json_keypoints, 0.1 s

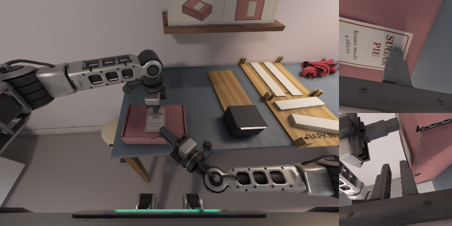R 326 20 94, 73 68 -6, -8 0 -100, 16. L 441 55 77, 0 0 -100, 100 0 0, 0. Base. Head 0 53. Camera 113 0 489, 60 0 -80, 0 -100 0
{"right": {"points": [237.7, -61.2, 101.6, 327.1, 20.1, 112.3, 324.2, 20.0, 76.4]}, "left": {"points": [440.6, 55.1, 197.4, 450.7, 55.3, 77.4, 430.7, 55.3, 77.3]}, "base": [0.0, 0.0, 0.000], "head": [-0.002, 0.926]}

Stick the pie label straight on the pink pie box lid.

{"right": {"points": [236.8, -105.6, 112.9, 323.3, -21.3, 124.2, 320.5, -21.2, 88.3]}, "left": {"points": [433.0, 55.9, 204.3, 442.8, 56.3, 84.3, 422.8, 56.3, 84.4]}, "base": [0.1, 0.0, 0.000]}
